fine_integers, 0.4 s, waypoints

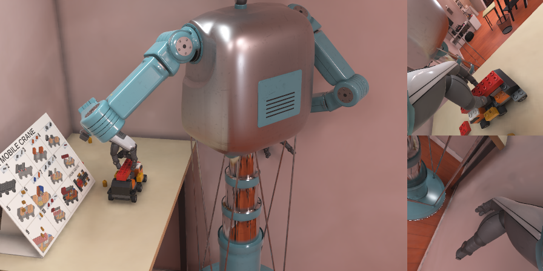R 93 -275 -11, -28 -30 -91, 87 33 -38, 96, tips 15 -12 123, 21 106 124, 4 106 125. L 196 353 101, 4 -3 -100, 72 69 0, 19, tips 18 -22 124, 17 -69 126, 7 -45 63. Base. Camera -1194 1030 982, 72 -52 -45, -59 -81 -1
9279,-27472,-1147,-16634,-25057,6422,9600,1505,-1197,12309,2122,10566,12424,404,10619,12530,19562,35273,10091,12181,28443,-274,1938,1797,-2246,12412,1709,-6892,12612,658,-4476,6273,0,0,0

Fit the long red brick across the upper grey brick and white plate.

9298,-27467,-1134,-16631,-25056,6418,9600,1501,-1190,12311,2123,10560,12426,403,10614,12531,19570,35292,12183,12173,28452,-280,2572,1597,-1846,12412,1494,-7466,12493,658,-4348,7237,-9,4,0
